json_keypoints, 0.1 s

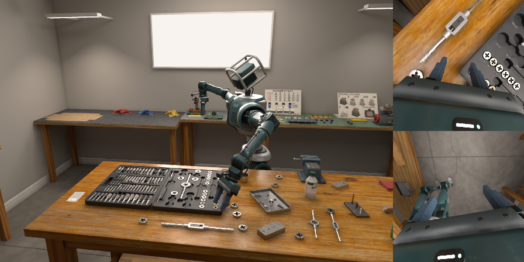R 301 -368 241, 0 1 -100, 0 -100 -1, 110. L 331 769 77, 45 15 -88, 33 -94 0, 54. Base. Camera 505 1869 756, -6 -95 -29, -100 7 -1
{"right": {"points": [300.5, -368.8, 360.7, 300.5, -302.9, 241.2, 300.5, -432.9, 240.2]}, "left": {"points": [277.7, 750.5, 183.2, 343.3, 734.1, 77.4, 319.1, 803.7, 77.3]}, "base": [0.0, 0.0, 0.000]}

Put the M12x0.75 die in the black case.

{"right": {"points": [300.9, -368.7, 360.6, 300.9, -302.8, 241.1, 300.9, -432.8, 240.2]}, "left": {"points": [251.1, 769.9, 182.0, 320.5, 764.8, 77.5, 285.8, 829.8, 77.3]}, "base": [-0.1, 0.0, 0.000]}
